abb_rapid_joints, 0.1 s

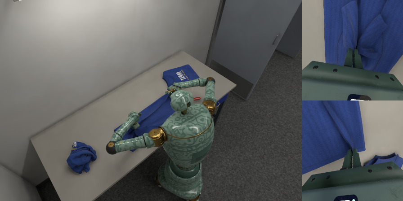R joints 97 51 -93 117 -143 87 128, 543 -201 842, 38 6 -92, 91 12 39, 4. L joints 85 73 -77 139 106 -106 17, 407 288 857, 19 2 -98, -97 -13 -19, 4. Torso joints 216. Base. Camera -469 607 2342, 55 -32 -77, -53 -85 -3
T_ROB_R: MoveAbsJ [96.9,50.6,-93.0,117.0,-143.3,87.1,127.7], vmax, fine, tool0;
T_ROB_R: g_MoveTo 4.3;
T_ROB_L: MoveAbsJ [84.7,73.0,-76.6,138.9,105.6,-106.0,16.5], vmax, fine, tool0;
T_ROB_L: g_MoveTo 4.1;
Set_torso [216.0];
Set_base [0.0,0.0,0.0];

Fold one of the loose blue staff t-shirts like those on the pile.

T_ROB_R: MoveAbsJ [96.9,50.8,-93.0,117.0,-143.3,87.0,127.6], vmax, fine, tool0;
T_ROB_R: g_MoveTo 0.0;
T_ROB_L: MoveAbsJ [84.4,73.1,-76.6,139.1,104.8,-105.7,16.5], vmax, fine, tool0;
T_ROB_L: g_MoveTo 1.1;
Set_base [0.2,-0.1,0.0];
